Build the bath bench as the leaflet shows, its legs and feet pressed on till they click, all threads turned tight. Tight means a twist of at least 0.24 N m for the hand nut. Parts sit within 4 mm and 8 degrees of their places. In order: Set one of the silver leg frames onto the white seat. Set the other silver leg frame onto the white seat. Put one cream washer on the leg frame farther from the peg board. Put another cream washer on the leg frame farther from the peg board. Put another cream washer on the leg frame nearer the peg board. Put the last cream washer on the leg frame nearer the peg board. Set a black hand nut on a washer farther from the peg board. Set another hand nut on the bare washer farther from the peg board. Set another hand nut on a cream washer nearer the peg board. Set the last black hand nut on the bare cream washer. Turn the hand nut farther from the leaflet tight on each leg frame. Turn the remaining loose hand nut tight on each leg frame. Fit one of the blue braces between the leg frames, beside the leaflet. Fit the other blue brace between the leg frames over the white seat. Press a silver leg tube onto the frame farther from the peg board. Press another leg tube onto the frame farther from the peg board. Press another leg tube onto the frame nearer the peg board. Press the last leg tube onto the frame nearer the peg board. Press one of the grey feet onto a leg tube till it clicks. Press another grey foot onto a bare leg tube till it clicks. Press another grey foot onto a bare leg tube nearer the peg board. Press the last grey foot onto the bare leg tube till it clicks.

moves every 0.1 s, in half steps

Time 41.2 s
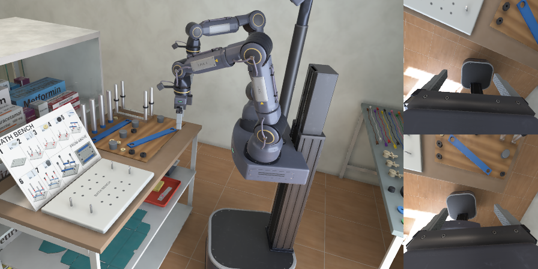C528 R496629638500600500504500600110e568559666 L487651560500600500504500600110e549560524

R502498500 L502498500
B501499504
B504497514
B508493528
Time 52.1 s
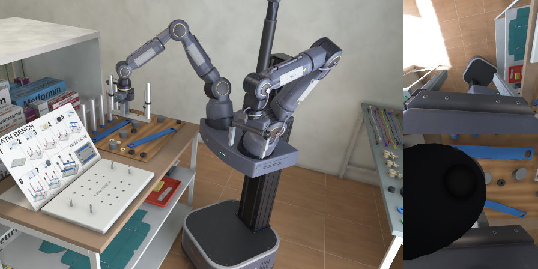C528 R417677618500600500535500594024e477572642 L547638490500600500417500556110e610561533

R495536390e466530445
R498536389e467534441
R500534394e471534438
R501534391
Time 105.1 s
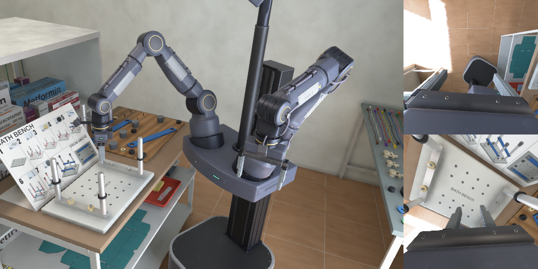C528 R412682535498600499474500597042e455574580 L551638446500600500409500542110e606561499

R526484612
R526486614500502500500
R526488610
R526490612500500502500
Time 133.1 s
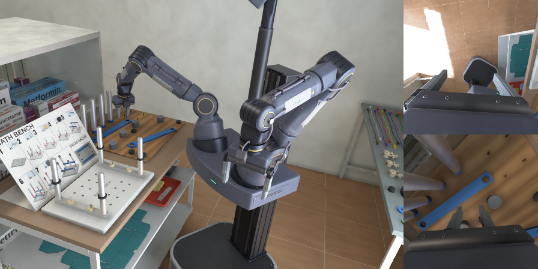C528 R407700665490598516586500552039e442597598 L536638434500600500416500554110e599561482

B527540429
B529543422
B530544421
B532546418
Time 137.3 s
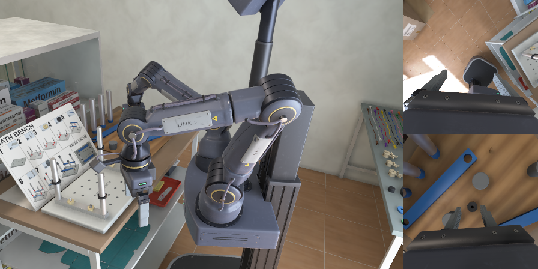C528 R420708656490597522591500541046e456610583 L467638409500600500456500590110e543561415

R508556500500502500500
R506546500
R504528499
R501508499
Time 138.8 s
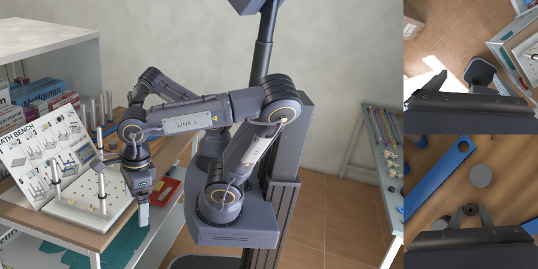C528 R421718656490597522591500540031e455615585 L467638409500600500456500590110e543561415

R501498499500500500461
hold
R501488499
R503472500
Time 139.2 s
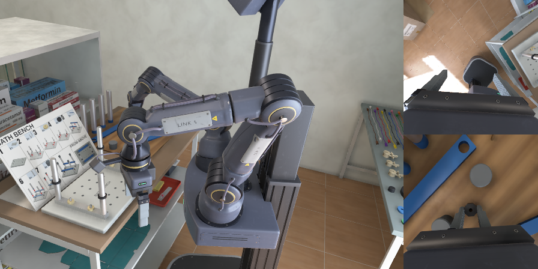C528 R421716656490597522591500540028e455615585 L467638409500600500456500590110e543561415

R507454485500496500500e503464480
R515446458500490500500
R519442428500486500500
R521444407500484500500
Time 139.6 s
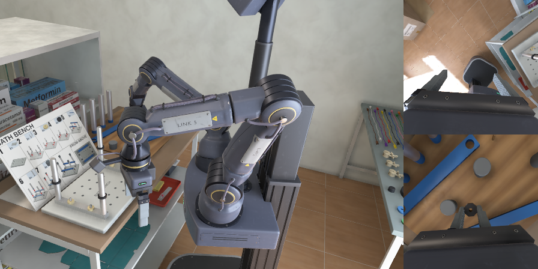C528 R424706646488597521588500547028e457603579 L467638409500600500456500590110e544562415

R518452398500482500500
R514456391500480500500
R507460393499480499500
R501464390499478499500e523444432
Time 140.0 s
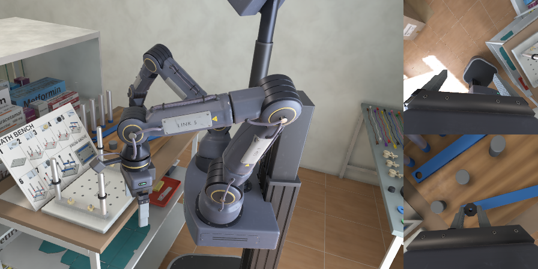C528 R426697624486597519581500559028e463586566 L467638409500600500456500590110e543562415

R497468388500474500500
R491474385500472500500
R487478390500470500500
R480482388499468499500
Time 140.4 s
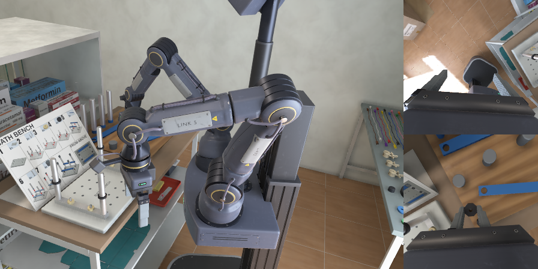C528 R424692603482597517569500573028e468577554 L467638409500600500456500590110e543561415

R477486388500468500500
R474490388500468500500
R473492387500466500500
R470494387499464499500e508498448
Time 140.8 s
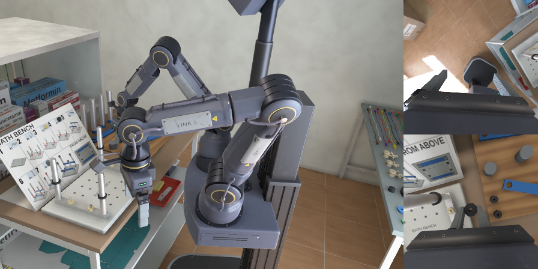C528 R418690577479597512547499588028e472573543 L467638408500600500456500590110e543561415

R466498388500464500500
R463500388499464501500
R464502389499464501500
R464504392500464500500
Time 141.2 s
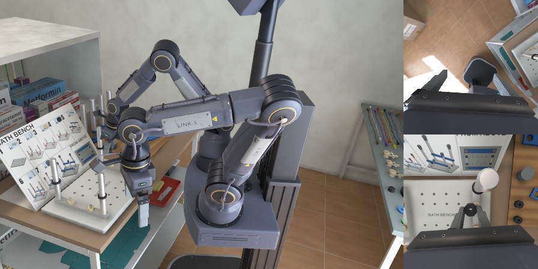C528 R410690554476597506523500597028e472574533 L467638408500600500456500590110e543561415

R463508391500464500500
R462508392499466501500
R460510391497466500500
R462510392500466500500e485530456
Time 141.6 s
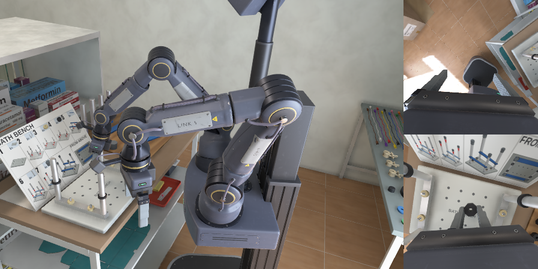C528 R402693531476597500498500600028e470578525 L467638408500600500456500590110e543561415

R462512392500468500500e485534453
R462512389499468501500e483538457
R464514398499470501500e481540463
R467514401499472501500
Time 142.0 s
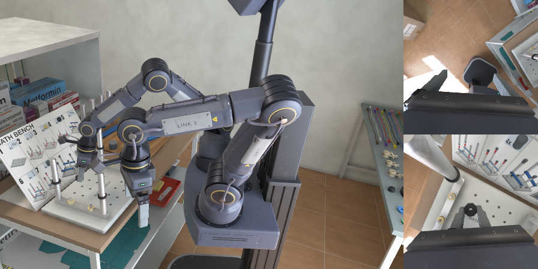C528 R394696509477597495476500597028e467586516 L467638408500600500456500590110e543562415

R471514411499478501500
R477516425500482500500
R486518449500488500500
R495520477
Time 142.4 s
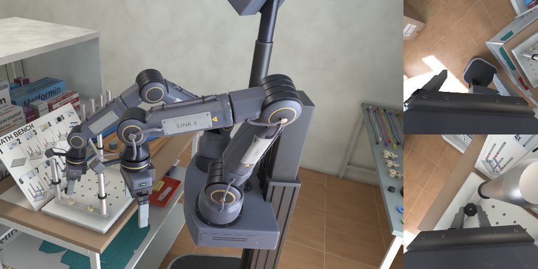C528 R389700494478597492465499594028e464594510 L467638408500600500456500590110e543561415

R500520497
R501516504
R503510503
hold
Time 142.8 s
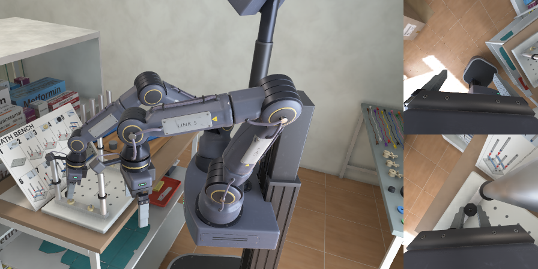C528 R389703495477597492465500594028e463596509 L467638408500600500456500590110e543561415

R501500501
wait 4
R501498504
hold
hold
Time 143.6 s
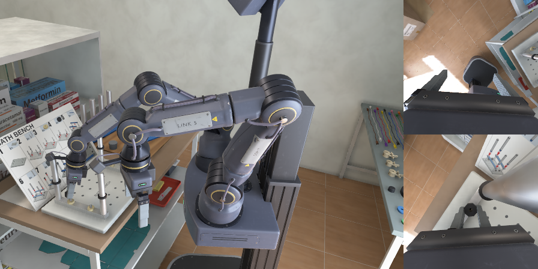C528 R389703495478597492465500594028e462596510 L467638408500600500456500590110e543561415

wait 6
R504500501
R506502500
R506502500
R504506501
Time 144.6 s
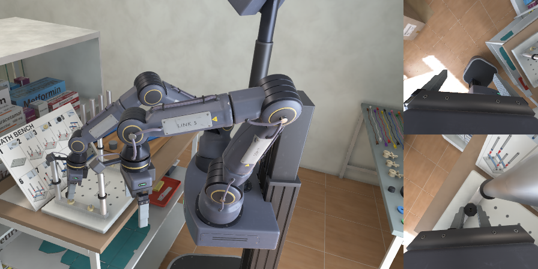C528 R390703495477597492465500594028e463596509 L467638408500600500456500590110e543561415

R504508501
R501510501
R501508501
R501508501
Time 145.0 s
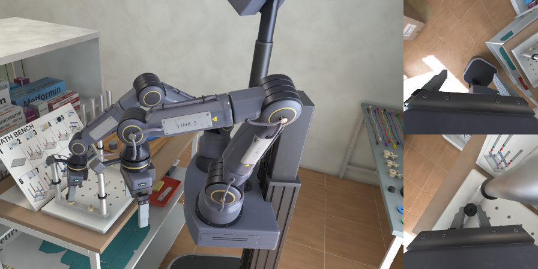C528 R390706495477597492465500594028e462597509 L467638408500600500456500590110e543561415

R503508503
hold
R501498501
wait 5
R501498501500500500517
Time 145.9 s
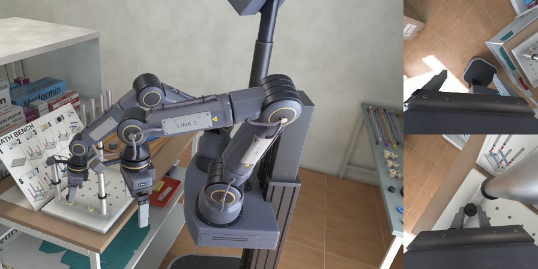C528 R390706495478597492465500594028e462598509 L467638408500600500456500590110e543561415

hold
hold
hold
hold
R501482504
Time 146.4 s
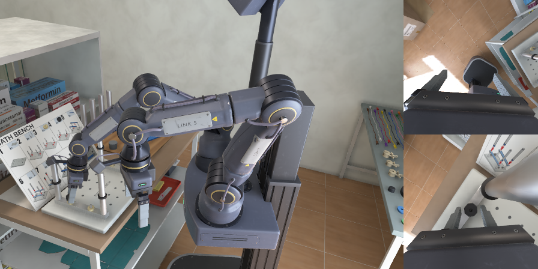C528 R390706495478597492465500594045e462598509 L467638408500600500456500590110e543561415

R503462506
R515456527499512499500
R533466554499524493500
R546478578497534489500
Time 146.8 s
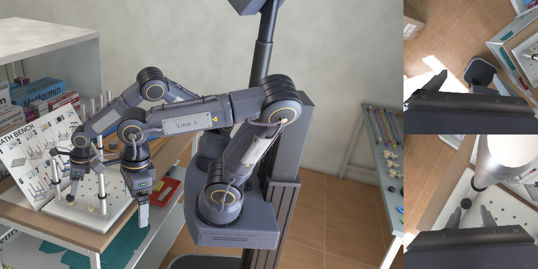C528 R393699500479598493473501596045e465591512 L467638408500600500456500590110e543561415

R550484591496536487500
R551488598496536487500
R553488602497536489500
R553490602497536489500e511472537
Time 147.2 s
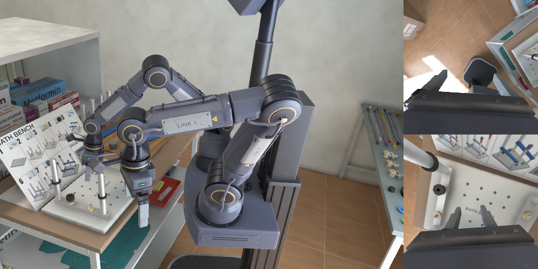C528 R403697519486599495499505600045e467583520 L467638408500600500456500590110e543561415

R554492604497534489500
R553494602497532489500
R554496604497534489500
R553500602499534487500
